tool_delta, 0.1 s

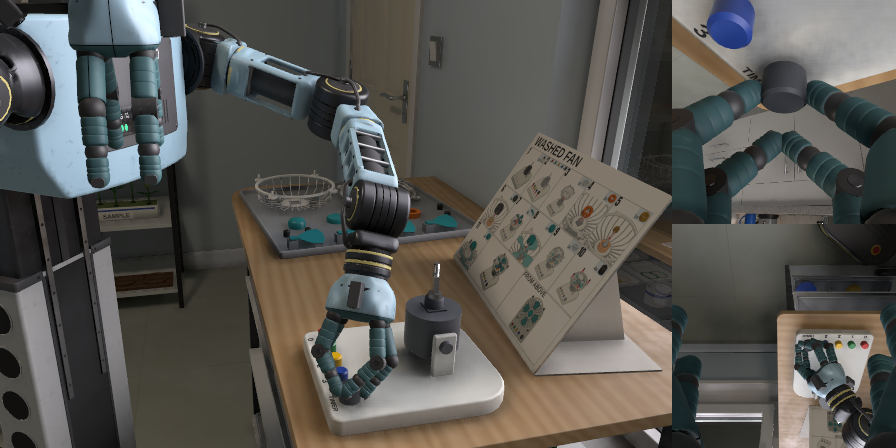R -174 112 485, 0 100 0, -25 0 97, 112, tips 19 -66 131, 19 66 131, -19 66 131, -19 -66 131. L 19 425 591, -16 86 -49, 96 2 -30, 22, tips 19 19 130, 19 -19 131, -19 -7 130, -19 4 130. Base. Camera 483, 0 34 94, 100 -1 0

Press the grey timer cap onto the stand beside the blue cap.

R500500500500500500500i500500500 L501500499500500500486t500490496i500517494m500514493r500487493 B500500500
